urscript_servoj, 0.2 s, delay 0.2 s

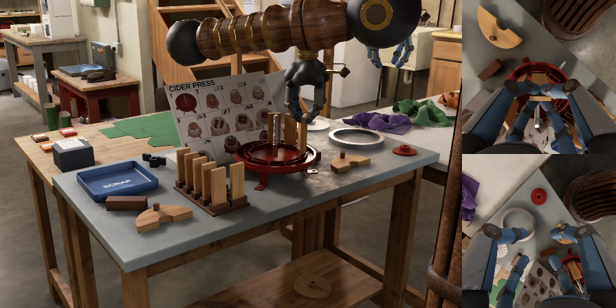R joints 85 105 -88 128 103 -82 -47, 497 -419 327, 0 0 -100, 0 100 0, 70, tips 0 -45 179, 44 0 179, 0 44 179, -44 0 179. L joints 23 80 -91 118 80 -94 83, 513 -40 199, 1 0 -100, -98 20 -1, 12, tips 0 17 176, 14 4 175, -3 -15 176, -16 -3 176. Torso joints 404. Camera -432 1005 605, 73 -58 -35, -63 -78 -1
servoj([1.4752, 1.8292, -1.5355, 2.2353, 1.7926, -1.4352, -0.8220]) # right
rq_move(164) # right
set_thumb([0.000, -0.045, 0.179]) # right
set_index([0.044, 0.000, 0.179]) # right
set_middle([0.000, 0.044, 0.179]) # right
set_ring([-0.044, 0.000, 0.179]) # right
servoj([0.4043, 1.3948, -1.5892, 2.0653, 1.3973, -1.6389, 1.4534]) # left
rq_move(239) # left
set_thumb([0.000, 0.017, 0.176]) # left
set_index([0.014, 0.004, 0.175]) # left
set_middle([-0.003, -0.015, 0.176]) # left
set_ring([-0.016, -0.003, 0.176]) # left
set_torso([0.404])

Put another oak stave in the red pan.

servoj([1.4748, 1.8293, -1.5353, 2.2354, 1.7929, -1.4353, -0.8211]) # right
servoj([0.4013, 1.3860, -1.5979, 2.0547, 1.3845, -1.6323, 1.4460]) # left
rq_move(255) # left
set_thumb([-0.001, 0.002, 0.166]) # left
set_index([-0.002, -0.013, 0.164]) # left
set_middle([0.008, 0.005, 0.163]) # left
set_ring([0.003, 0.014, 0.163]) # left
